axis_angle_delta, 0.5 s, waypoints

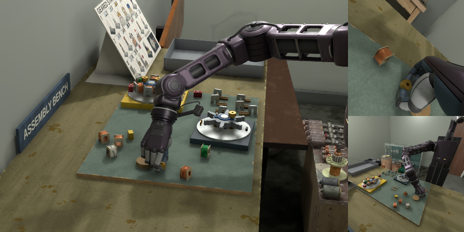R 529 -52 11, 0 0 -100, 9 100 0, 9, tips 14 23 91, 15 52 92, 5 37 62, -8 34 55, -18 33 50. Base. Camera 245 1136 734, 19 -88 -43, -97 -22 3

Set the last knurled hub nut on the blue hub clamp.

position: -0.3 -0.7 0.5; rotation: -0.15 -0.08 0.99 0.5; gripper: 0.0; thumb: 0.0 0.7 -0.2; index: 0.1 -0.6 -0.3; middle: 0.0 0.0 -0.4; ring: 0.0 0.0 -0.3; little: 0.1 0.0 -0.2
base: 0.1 0.0 0.0
